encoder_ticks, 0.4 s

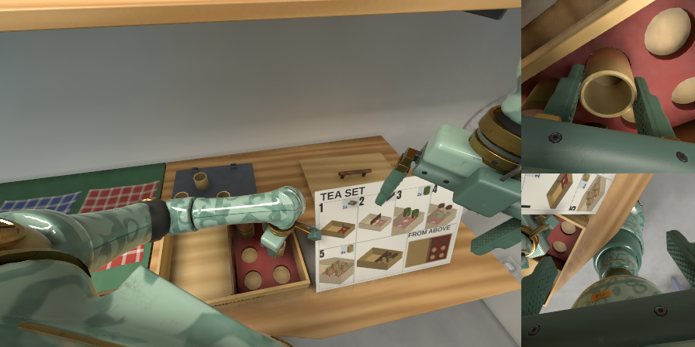R joints 132 34 -109 122 146 -92 120, 343 -116 389, 0 1 -100, -21 -98 -1, 110. L joints 37 24 -63 105 82 -123 8, 360 94 55, 0 1 -100, -99 15 0, 47. Torso joints 405. Base. Head 25 48. Camera 116 33 641, 61 28 -74, 42 -91 0
3551,2434,808,3441,3710,1003,3409,110,2469,2317,1331,3241,2984,650,2140,47,405,0,0,2048,2332,2594

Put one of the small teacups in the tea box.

3549,2434,807,3441,3708,1004,3409,110,2449,2310,1343,3226,2955,664,2114,44,406,0,0,2048,2332,2594
